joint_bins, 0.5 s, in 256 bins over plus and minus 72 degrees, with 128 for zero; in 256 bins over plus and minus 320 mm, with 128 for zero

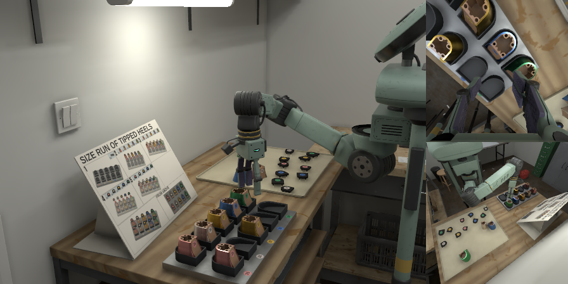R joints 21 107 -67 114 -63 104 49, 525 250 968, -3 -3 -100, 77 -64 0, 63. Torso joints 581. Base. Camera 82 1337 1451, 44 -85 -29, -89 -46 -2

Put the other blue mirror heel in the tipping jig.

150 130 129 133 127 131 41 133 128 128 128 128
